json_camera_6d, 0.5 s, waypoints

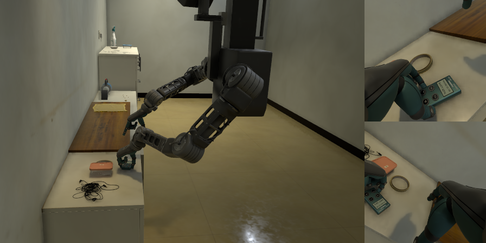R -257 65 1820, -5 96 28, -99 -1 -14, 71, tips 15 -12 123, 15 106 124, 6 43 75, -10 40 66. L -283 224 1701, -1 89 46, 99 6 -11, 26, tips 15 -17 124, 15 -73 125, 6 -44 64, -10 -42 57. Base. Camera 715, 4 -96 -28
{"right": {"position": [-0.257, 0.065, 1.820], "rotation": [0.135, 0.286, -0.949, -0.990, -0.005, -0.142], "gripper": 0.071, "thumb": [0.015, -0.012, 0.123], "index": [0.015, 0.106, 0.124], "middle": [0.006, 0.043, 0.075], "ring": [-0.010, 0.040, 0.066]}, "left": {"position": [-0.283, 0.224, 1.701], "rotation": [0.122, -0.452, 0.884, 0.992, 0.063, -0.105], "gripper": 0.026, "thumb": [0.015, -0.017, 0.124], "index": [0.015, -0.073, 0.125], "middle": [0.006, -0.044, 0.064], "ring": [-0.010, -0.042, 0.057]}, "base": [0.000, 0.000, 0.000]}

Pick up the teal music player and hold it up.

{"right": {"position": [-0.257, 0.065, 1.819], "rotation": [0.134, 0.286, -0.949, -0.990, -0.006, -0.142], "gripper": 0.071, "thumb": [0.015, -0.012, 0.123], "index": [0.015, 0.106, 0.124], "middle": [0.006, 0.043, 0.075], "ring": [-0.010, 0.040, 0.066]}, "left": {"position": [-0.275, 0.224, 1.701], "rotation": [-0.037, -0.461, 0.887, 0.999, 0.018, 0.051], "gripper": 0.011, "thumb": [0.016, -0.030, 0.122], "index": [0.016, -0.061, 0.123], "middle": [0.006, -0.045, 0.063], "ring": [-0.010, -0.043, 0.055]}, "base": [0.000, 0.000, 0.000]}
